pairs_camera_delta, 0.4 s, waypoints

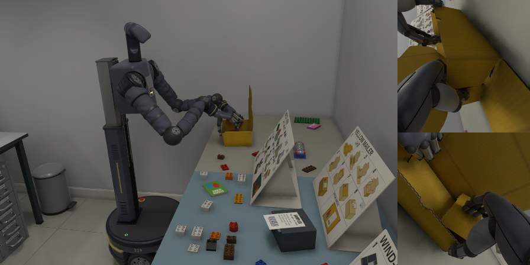R 168 -6 1818, 25 96 16, 96 -27 9, 76, tips 15 0 124, 21 92 125, 4 91 125, -12 92 122, -28 94 108. L 250 -49 1998, 79 60 15, 10 -35 93, 0, tips 14 -45 121, 17 -56 125, 5 -56 125, -12 -55 121, -28 -54 109. Base. Camera 726, -5 -93 -36

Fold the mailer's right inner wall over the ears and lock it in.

R: position x=+10 y=+3 z=+0 rotation rx=-0.7 ry=+0.7 rz=+0.9 grip=-2 thumb thumb_x=+0 thumb_y=+3 thumb_z=+0 index index_x=+0 index_y=+0 index_z=+0 middle middle_x=+0 middle_y=+0 middle_z=+0 ring ring_x=-1 ring_y=+0 ring_z=+0 little little_x=+0 little_y=+0 little_z=+0 | L: position x=+3 y=+9 z=+6 rotation rx=+0.2 ry=-0.6 rz=+0.5 thumb thumb_x=+10 thumb_y=-32 thumb_z=-20 index index_x=+3 index_y=+20 index_z=-9 middle middle_x=+0 middle_y=+14 middle_z=-8 ring ring_x=+0 ring_y=+9 ring_z=-5 little little_x=+0 little_y=+0 little_z=+0
